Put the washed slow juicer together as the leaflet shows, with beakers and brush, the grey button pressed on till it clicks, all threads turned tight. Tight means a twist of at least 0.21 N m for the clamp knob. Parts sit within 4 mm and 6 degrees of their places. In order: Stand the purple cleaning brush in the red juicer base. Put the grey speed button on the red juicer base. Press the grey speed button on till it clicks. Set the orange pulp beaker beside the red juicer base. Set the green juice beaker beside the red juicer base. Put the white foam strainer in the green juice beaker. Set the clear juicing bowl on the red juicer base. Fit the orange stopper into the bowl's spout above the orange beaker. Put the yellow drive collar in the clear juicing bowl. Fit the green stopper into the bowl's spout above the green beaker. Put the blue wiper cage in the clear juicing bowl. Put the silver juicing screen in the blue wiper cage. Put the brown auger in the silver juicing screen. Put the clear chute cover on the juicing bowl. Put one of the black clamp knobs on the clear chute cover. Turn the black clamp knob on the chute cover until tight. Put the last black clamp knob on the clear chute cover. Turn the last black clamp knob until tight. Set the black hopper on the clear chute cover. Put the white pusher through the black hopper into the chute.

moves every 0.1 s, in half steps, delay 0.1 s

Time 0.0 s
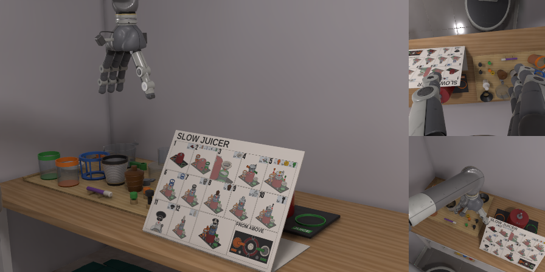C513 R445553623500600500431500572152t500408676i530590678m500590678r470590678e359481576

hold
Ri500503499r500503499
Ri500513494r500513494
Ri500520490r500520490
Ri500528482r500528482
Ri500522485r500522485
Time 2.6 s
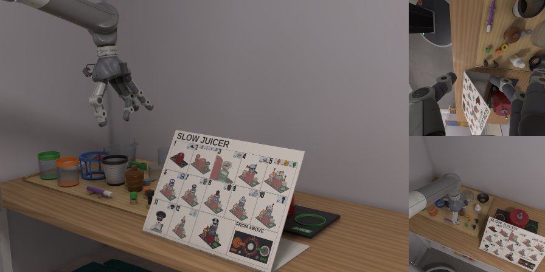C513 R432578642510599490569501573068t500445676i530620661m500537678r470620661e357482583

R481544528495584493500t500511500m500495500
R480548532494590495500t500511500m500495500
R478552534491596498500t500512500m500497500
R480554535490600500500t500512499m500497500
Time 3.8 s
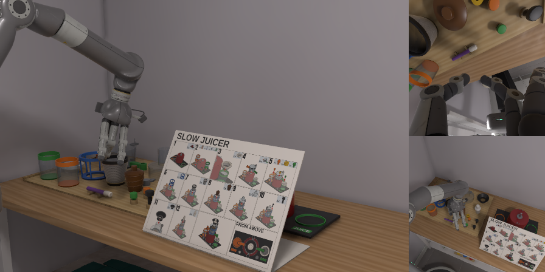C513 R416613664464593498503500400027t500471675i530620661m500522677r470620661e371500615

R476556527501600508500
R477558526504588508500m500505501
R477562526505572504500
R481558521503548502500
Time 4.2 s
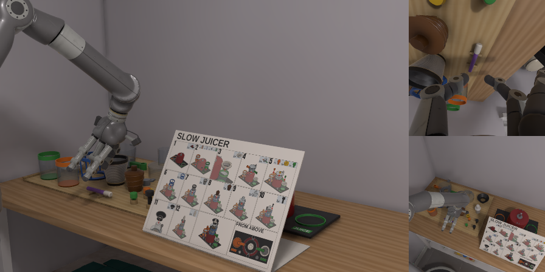C513 R411627671465591522445499417033t500470676i530625657m500527678r470625657e368501618

R487548513503526500500
R495538506503512500500
R496530502
R497518500
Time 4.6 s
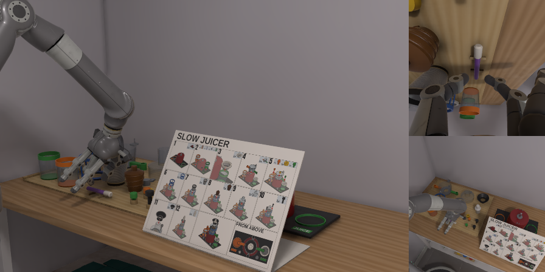C513 R410634672467591526438500422034t500470676i530625657m500527678r470625657e369504621

R500508500
hold
R500500500
hold
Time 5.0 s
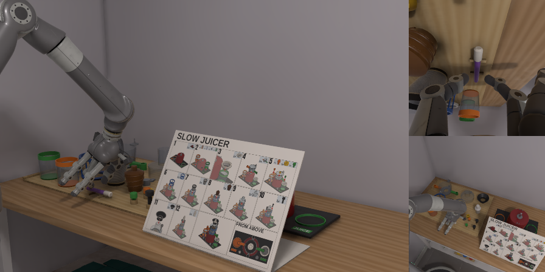C513 R410635673467591526438500422034t500470676i530625657m500527678r470625657e369504622

hold
hold
R501506498
R501516498
R501526498
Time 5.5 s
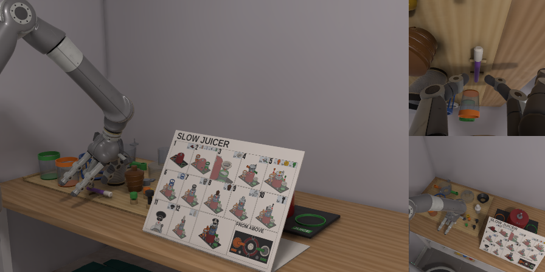C513 R410636672467591526438500421034t500470676i530625657m500527678r470625657e370505622

R500530500
R498526499
R500516500
hold
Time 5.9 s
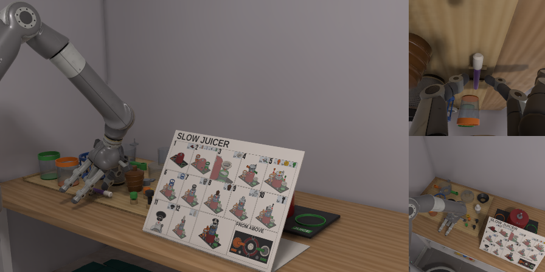C513 R410642672467591526438500421034t500470676i530625657m500527678r470625657e372508625

hold
hold
Rt500509500m500492500
Rt500513500m500488500
Rt500513500m500488500
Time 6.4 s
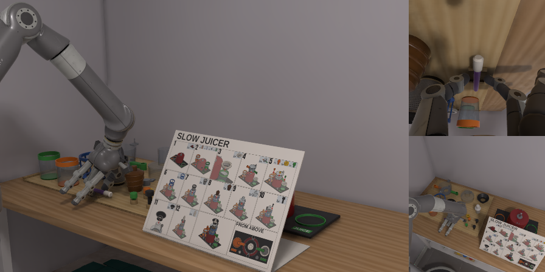C513 R410642672467591526438500421022t500476676i530625657m500522678r470625657e372508625

Rt500504499i500499501m500496499r500499501
Rt500511496i500496503m500485494r500496503
Rt500515494i500493506m500479491r500493506
Rt500510496i500493506m500486495r500493506
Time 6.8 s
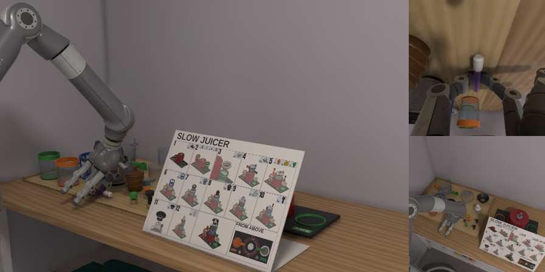C513 R410642672467591526438500421008t500483675i530620661m500515677r470620661e372508625

Ri500492506r500492506
Ri500492506r500492506
Rt500508497i500492506r500492506
Ri500492505r500492505
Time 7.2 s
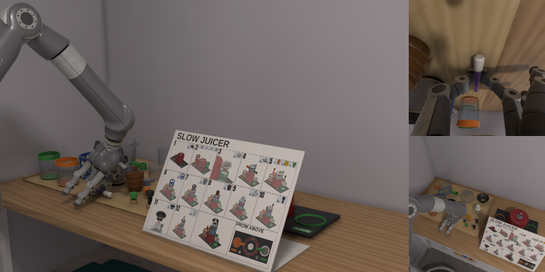C513 R410642672467591526438500421008t500483675i530612667m500515677r470612667e372508625

R500494500i500492505m500487495r500492505
R500482500i500493504r500493504
R501462498i500492504r500492504
R504444495
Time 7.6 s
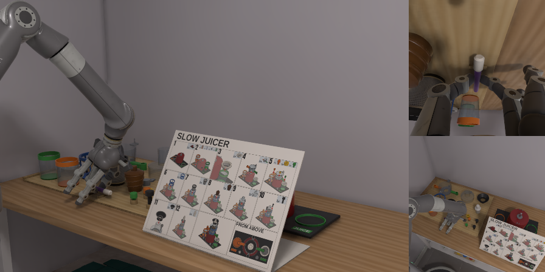C513 R410636672467591526438500421008t500483675i530602673m500515677r470602673e370505623

R515434481495500496500t500507497i500494503m500488495r500494503
R534436460490502490500t500508497i500494503m500486495r500494503
R556446442485504480500t500510496m500484493
R574460428475504470500t500512495i500497501m500481492r500497501
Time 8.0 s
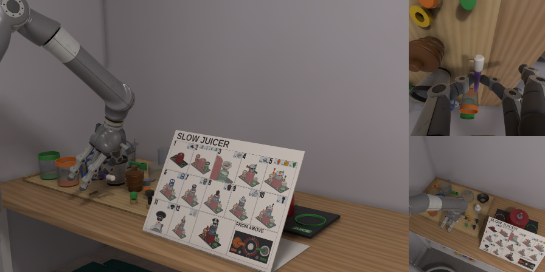C513 R417625664476595521437500423008t500483675i530596676m500515677r470596676e365498616

R585470424467502464500t500514494m500478490
R594476426464500459500t500516493m500476489
R598482430459496458500t500518492m500473487
R603484436455490460500t500517492m500474487
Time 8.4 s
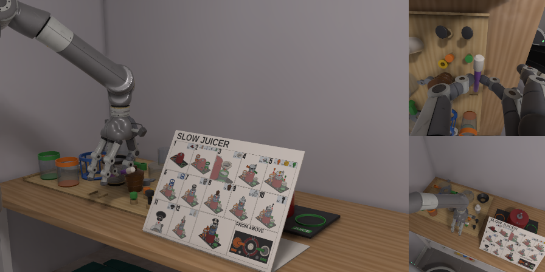C513 R438619647504600495437499423007t500484675i530595676m500515677r470595676e358498618

R609484446453486463500m500474488
R614484452452482465500t500516493
R618484460449484468500
R620484467448492469500
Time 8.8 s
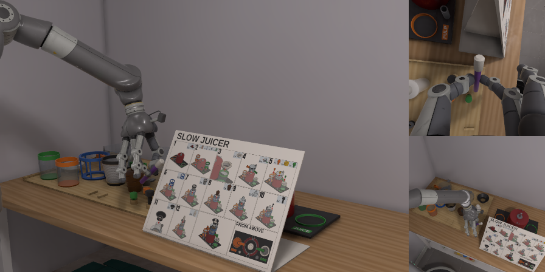C513 R466614634532586460444483419007t500484675i530595676m500515677r470595676e357511634

R618488476452500467500e531614577
R612490484458508467500e542618563
R608490486463512463500e549628554
R606494492471516459500
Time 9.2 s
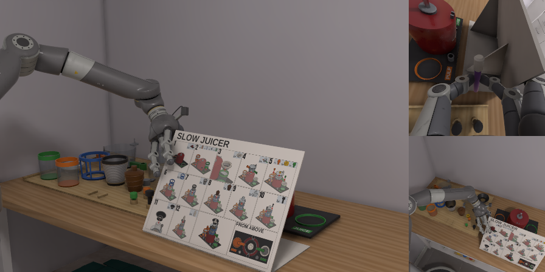C513 R491611630546560434433475430007t500484675i530595676m500515677r470595676e367537648

R605494499478520457500
R597500500485520460500
R586508501495514468500
R574524500503508474500m500475488r500492504
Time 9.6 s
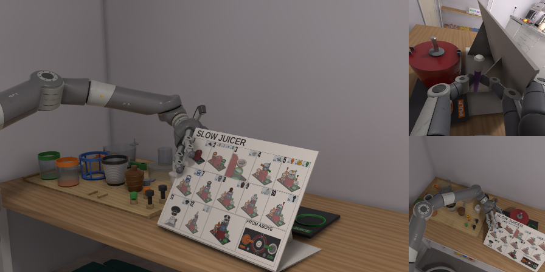C513 R506607631548542423420486442007t500484675i530598674m500515677r470613665e383561648

R565544495507506478500r500492505
R553558488509502482500r500492506
R542562482508500483500i500495503r500491507
R532574485i500495503r500490508
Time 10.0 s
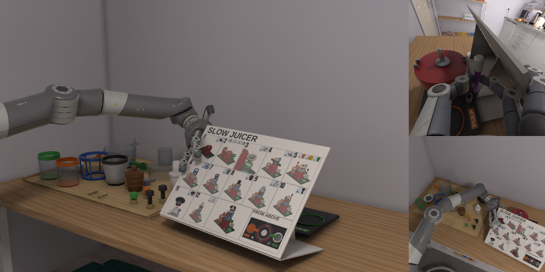C513 R511609632546541421416492446007t500484675i530603672m500515677r470626655e393567644

R531588489
R531600489i500494503r500490508
R514512501499500502500i500494503r500490509
R517504501499498502500i500495503r500491509
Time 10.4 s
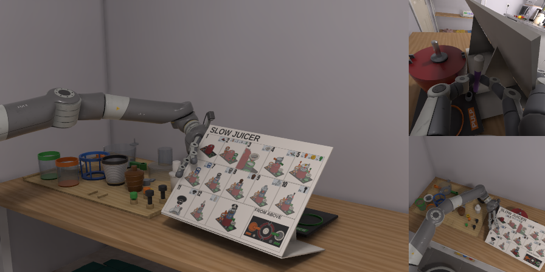C513 R510613632542544420416484447007t500484675i530606669m500515677r470627654e396569642

Ri500497503r500491508
R503512500i500497502r500491508
Ri500496503r500493507
R508516503i500494504
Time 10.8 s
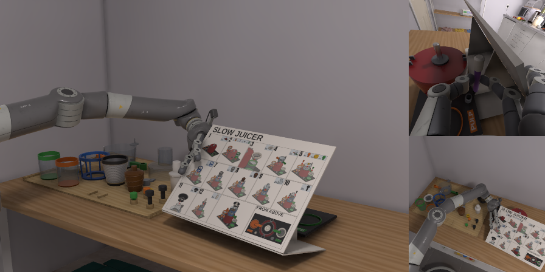C513 R512612632544543421416487447007t500484675i530605670m500515677r470629652e395568643

hold
R504512501i500494504
R504512498i500492504r500491509
R504510498
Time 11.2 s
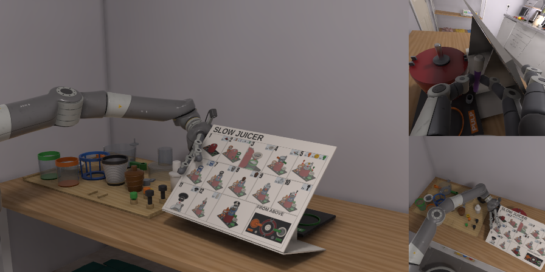C513 R511611632544542421416488447007t500484675i530599674m500515677r470629653e394568643

R504510498
R504508498
hold
R501506498
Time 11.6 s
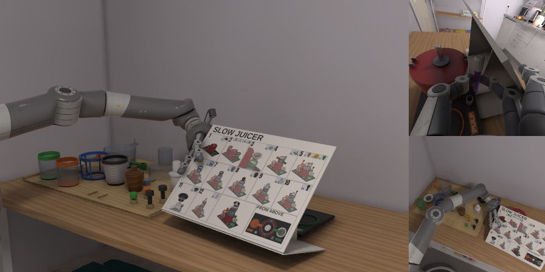C513 R511611632544542421416489447007t500484675i530597675m500515677r470628653e393568644

hold
R502506497
Ri500498501r500491508
hold
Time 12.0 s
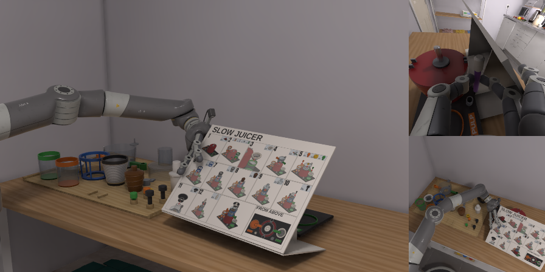C513 R511611632545542421416490447007t500484675i530596675m500515677r470628654e392567644

hold
hold
hold
hold
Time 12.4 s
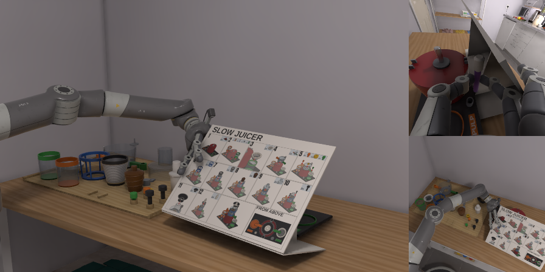C513 R511611632545542421416490447007t500484675i530595676m500515677r470627655e392567644

hold
hold
hold
hold
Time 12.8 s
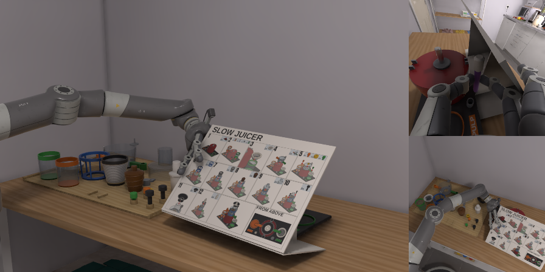C513 R511611632545542421416490447007t500484675i530595676m500515677r470627655e392567644

hold
hold
hold
Rr500493506
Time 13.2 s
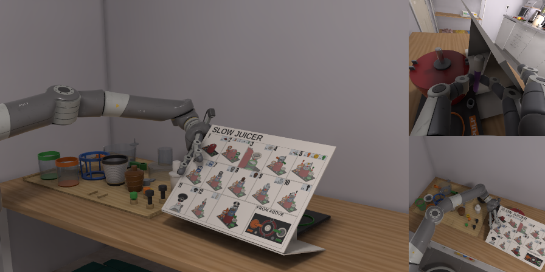C513 R511611632545542421416489447007t500484675i530595676m500515677r470627655e392567644

hold
R504508501
hold
hold
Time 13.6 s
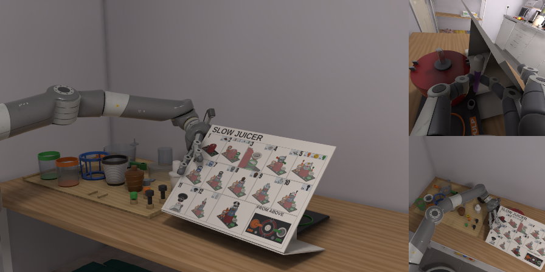C513 R511611632545542421416489447007t500484675i530595676m500515677r470627654e392567644

hold
R504508501
hold
hold
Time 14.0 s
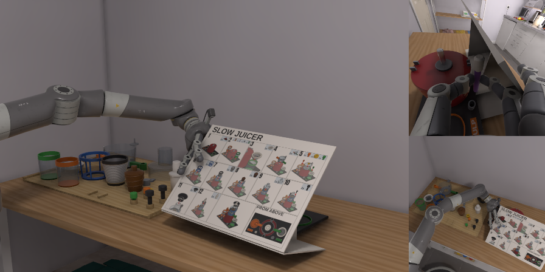C513 R511611632545542421416489447007t500484675i530595676m500515677r470627654e392567644

hold
hold
hold
hold
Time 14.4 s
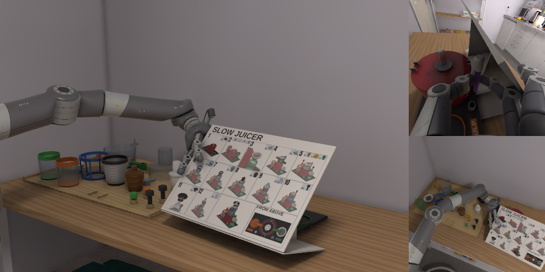C513 R511611632545542421416489447007t500484675i530595676m500515677r470628654e392567645

hold
hold
hold
R506508499
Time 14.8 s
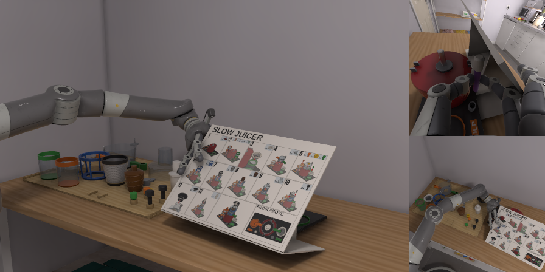C513 R511611632545542421416489447007t500484675i530595676m500515677r470628654e392567645

hold
hold
hold
hold
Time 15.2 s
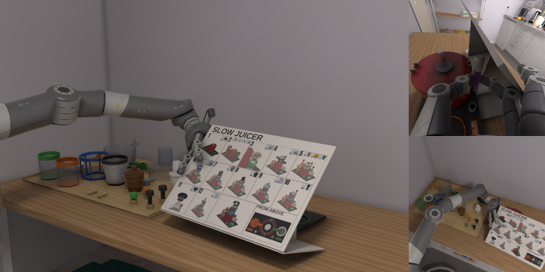C513 R511611632545542421416489447007t500484675i530595676m500515677r470628654e392567644

hold
hold
hold
hold
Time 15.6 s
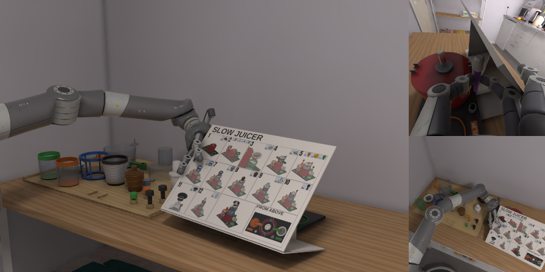C513 R511611632545542421416489447007t500484675i530595676m500515677r470628654e392567644

R504508498
R501508496505500497500
R498508493507500495500
R496508492506500492500
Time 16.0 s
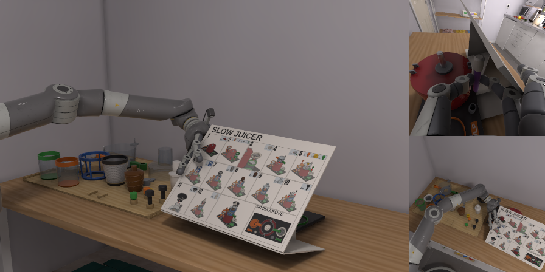C513 R510611631545543422416491447007t500484675i530595676m500515677r470628654e390566645

R496508492506500492500
R496508492508500493500
R496508492509500492500
R498508493507498491500
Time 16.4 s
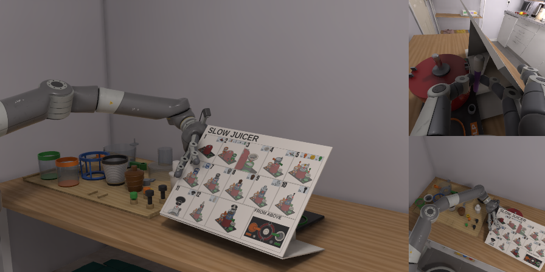C513 R508611629547544423415497447007t500484675i530595676m500515677r470628654e385562648

R496508492506500492500
R496510492508500493500
R496510492509500492500
R496510492507500491500
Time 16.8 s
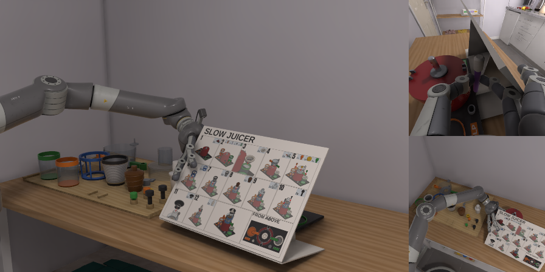C513 R506611627549546426416504447007t500484675i530596676m500515677r470628653e380560649

R496510492506500492500
R496510492508500493500e480502510
R498510493507500491500e476510511
R498510493507500491500e479512511
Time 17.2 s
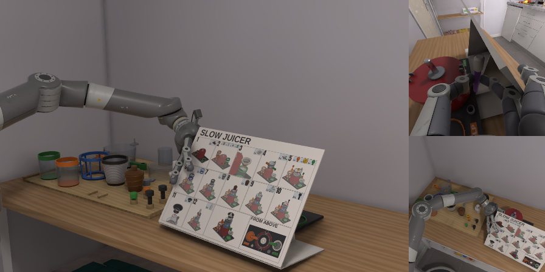C513 R504611626551547428416509447007t500484675i530596676m500515677r470628653e376559651

R496510492506500492500e480510510
R498510493506500492500e480512510
R498510493507500491500e480512510
R498510493507500491500e480514510
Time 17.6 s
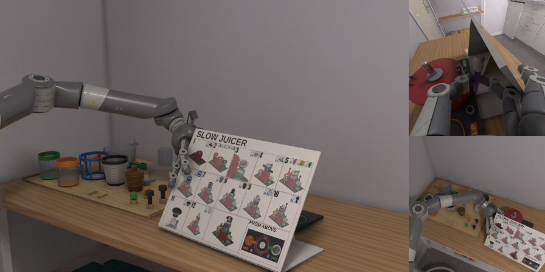C513 R503611624553548430417515447007t500484675i530596676m500515677r470628653e371560653

R496510492e478516508
R498508493e482514506
R496508492502498497500e484516508
R495508491r500493506
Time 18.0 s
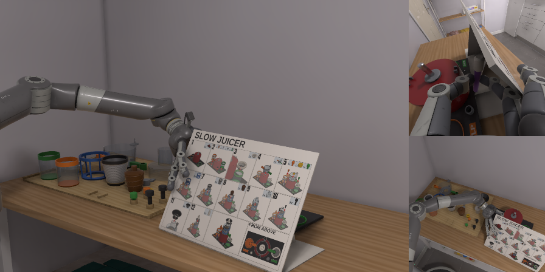C513 R501612622554548431417518447007t500484675i530595676m500515677r470626656e368561655

R493506489500498497500r500493506
R492504491r500493506e482512506
R491504493500496497500r500492506e478516508
R491502493e479510507
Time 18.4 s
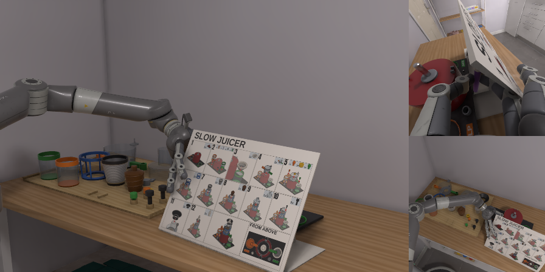C513 R499612621556548432418518446007t500484675i530595676m500514677r470622659e365563656

R490502490e481508505
R492502491501496498500r500492506e482512506
R492502491e478510506
R492500491e481512505
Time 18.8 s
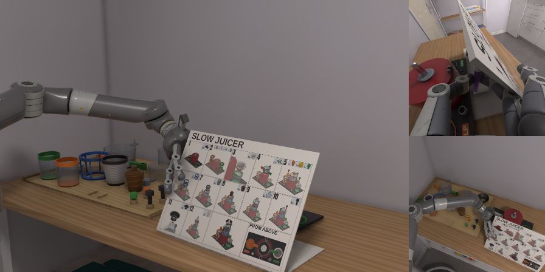C513 R498613619556548433419517444007t500484675i530595676m500514677r470621660e362565657

R492500491502498497500e481512505
R492500491e479506504
R492500494m500476489r500492506e485506503
R497500495
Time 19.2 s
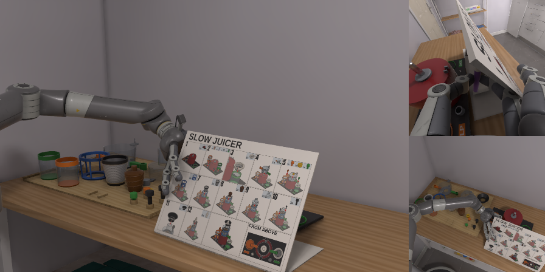C513 R496613617557548433419517444007t500484675i530595676m500514677r470620660e359567657

R501500498502498497500
Rt500515494m500477489
hold
R500500500m500478490
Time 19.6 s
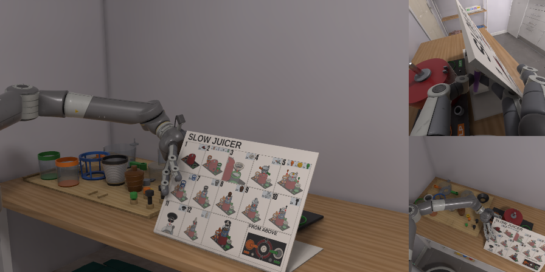C513 R496613617557548433419517444007t500483675i530595676m500514677r470620660e358567658

R496500502e490508503
R491500505t500514494m500479490e489516504
R487500510m500480491e483520505
R485500513t500513494m500481491e479516504
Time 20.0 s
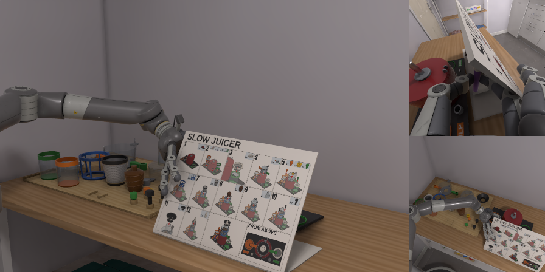C513 R494613619557548433420518443007t500483675i530595676m500514677r470620660e356569658

R483500512e479514504
R482500514t500513495m500482492e479518504
R483500512r500492506e482522504
R488502509499502502500m500481491r500492506
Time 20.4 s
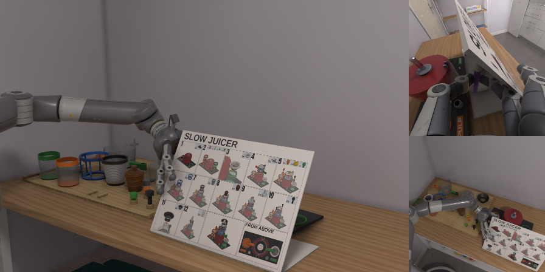C513 R490613621558548434420518443008t500483675i530595676m500514677r470614665e352573659

R493506505493500505500r500492505
R499508502489500507500r500492505
R498508503487500510500t500509497m500488495r500492505
R493508505490502510500t500510496m500486494r500493504
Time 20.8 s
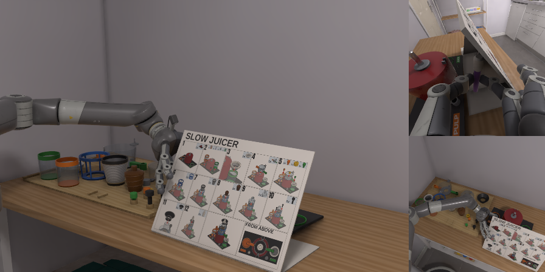C513 R489614622555546430419508442008t500483676i530595676m500515678r470606670e353575659

R491508508492500507500t500509497m500488495r500493504
R486504512493500505500t500511496m500485494r500493504
R478502518495500503500t500506498m500491497r500494503
R474502523496500502500m500492497r500494503
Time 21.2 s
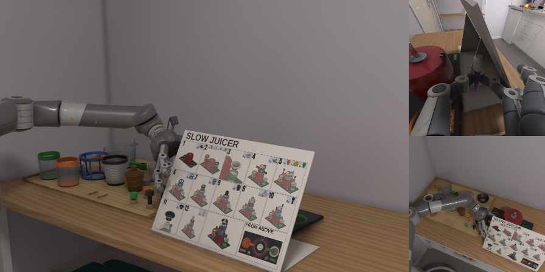C513 R485615625553544428419502442009t500483676i530595676m500515678r470598674e352576659

R470502525498500503500r500495503
R469502524498500503500r500497502
R469502524496502505500t500505498m500492497
R471502523495502503500
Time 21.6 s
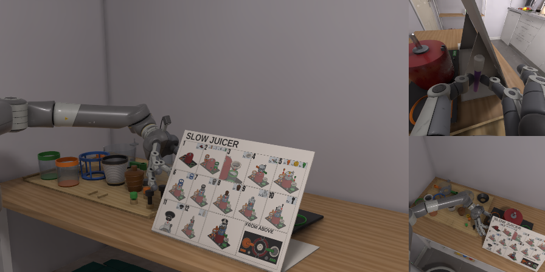C513 R478616631552544426418499442009t500483676i530595676m500515678r470595676e347576659

R476502521496500502500t500506497m500491496
R478502518t500505498m500492497
R483500512499500502500
R492500507t500506498m500491497
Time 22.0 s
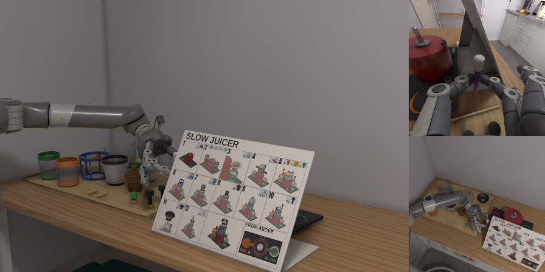C513 R474616634552543426419497442009t500483675i530595676m500515678r470595676e344577660

Rm500490496
hold
hold
R508506506501498498500
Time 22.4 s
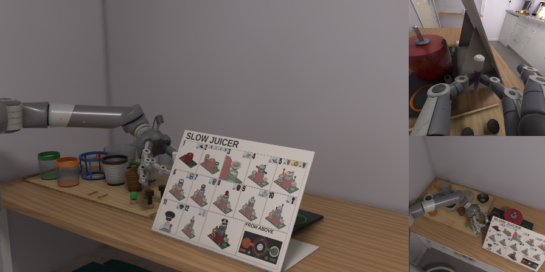C513 R474616634551543426419497442009t500483676i530595676m500515678r470595676e344577660

R520512513500492497500
R534514524498486496500
R547512531498484496500
R555512533498482496500t500507497m500489495
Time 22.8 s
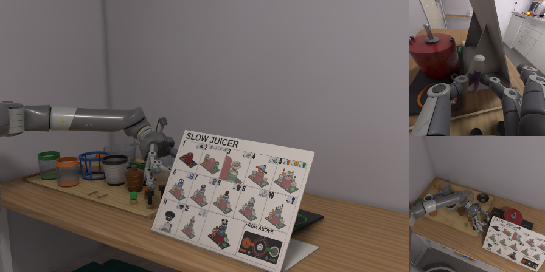C513 R481619640559541430424498435009t500483676i530595676m500515678r470595676e347580659

R560514527497480498500t500509497m500487495
R565516511498484499500t500511496m500485494
R566516493500488497500t500513495m500482492
R558516482t500514494m500479490
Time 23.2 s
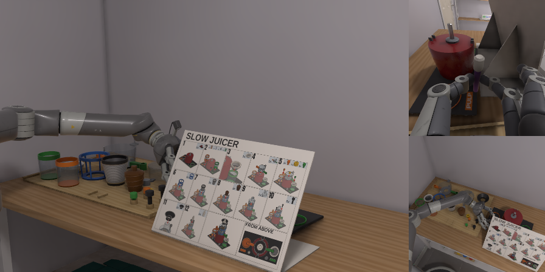C513 R497623642567538436432498427008t500484675i530595676m500515677r470595676e355584658

R543512478t500515493m500477489
R532508479t500514494m500478490
R524506483t500512495m500481492
R514504488500498500500t500507497i500499501m500488495r500499500
